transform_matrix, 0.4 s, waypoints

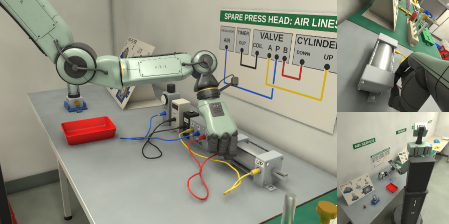R 666 178 36, -1 14 -99, 50 -86 -13, 0, tips 16 43 128, 25 68 131, 8 54 76, -13 52 67. Base. Camera 740 -624 455, -26 90 -34, 96 28 0
matrix: 0.867 0.498 -0.005 0.666 0.494 -0.858 0.141 0.178 0.066 -0.125 -0.990 0.036; gripper: 0.000; thumb: 0.016 0.043 0.128; index: 0.025 0.068 0.131; middle: 0.008 0.054 0.076; ring: -0.013 0.052 0.067
base: 0.000 0.000 0.000

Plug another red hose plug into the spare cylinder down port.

matrix: 0.865 0.501 -0.002 0.665 0.496 -0.857 0.138 0.177 0.067 -0.120 -0.990 0.035; gripper: 0.013; thumb: 0.021 0.034 0.129; index: 0.024 0.078 0.130; middle: 0.008 0.052 0.085; ring: -0.013 0.050 0.074
